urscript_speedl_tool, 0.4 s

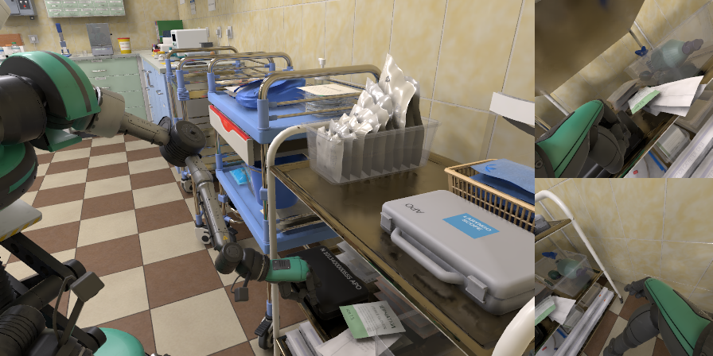R -129 449 307, 50 67 55, 58 21 -79, 96, tips 15 -12 123, 21 106 124, 4 106 125, -13 107 122, -28 104 102. L 83 592 631, 48 88 3, -88 48 -3, 0, tips 21 -44 81, 17 -48 125, 6 -43 75, -10 -40 66, -22 -39 60. Camera 1094, -1 40 92, 100 4 0

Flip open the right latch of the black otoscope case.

speedl(in_tool([0.000, 0.000, 0.000, 0.00, 0.00, 0.00]), a=5) # right
rq_move(0) # right
set_thumb([0.000, 0.000, 0.000]) # right
set_index([0.000, 0.000, 0.000]) # right
set_middle([0.000, 0.000, 0.000]) # right
set_ring([0.000, 0.000, 0.000]) # right
set_little([0.000, 0.000, 0.000]) # right
speedl(in_tool([-0.004, -0.004, 0.021, 0.00, 0.00, 0.00]), a=5) # left
rq_move(255) # left
set_thumb([0.000, 0.000, 0.000]) # left
set_index([0.000, 0.000, 0.000]) # left
set_middle([0.000, 0.000, 0.000]) # left
set_ring([0.000, 0.000, 0.000]) # left
set_little([0.000, 0.000, 0.000]) # left
